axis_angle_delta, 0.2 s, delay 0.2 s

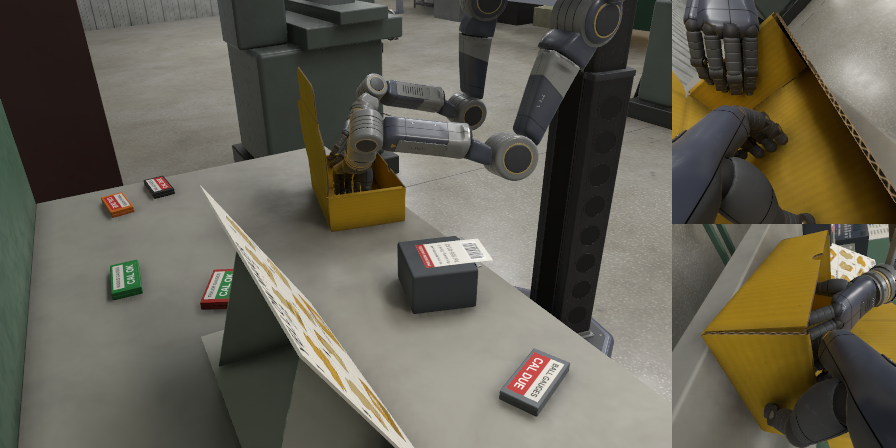R 522 -75 842, 67 5 -74, 1 100 8, 16, tips 18 34 123, 21 66 126, 4 63 125, -13 60 122, -28 61 109. L 517 76 816, 2 -1 -100, 0 100 -1, 74, tips 16 -2 124, 21 -91 125, 4 -90 125, -13 -91 121, -27 -92 108. Base. Camera 837 1224 1380, -20 -87 -46, -97 25 -6

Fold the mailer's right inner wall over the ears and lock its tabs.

right position: 0.2 -0.2 0.9; rotation: 0.99 -0.09 -0.08 6.4; gripper: 0.0; thumb: 0.1 3.0 -1.4; index: -0.1 -2.2 -0.8; middle: 0.0 -0.8 -0.3; ring: 0.1 -0.5 -0.2; little: 0.0 0.0 0.0
left position: -0.3 0.2 -1.6; rotation: -0.56 0.81 -0.16 1.0; gripper: 7.1; thumb: -0.1 -0.2 0.0; index: 0.0 0.1 0.0; middle: 0.0 0.0 0.1; ring: 0.0 0.0 0.0; little: 0.0 0.0 0.0
base: 0.0 0.0 0.0
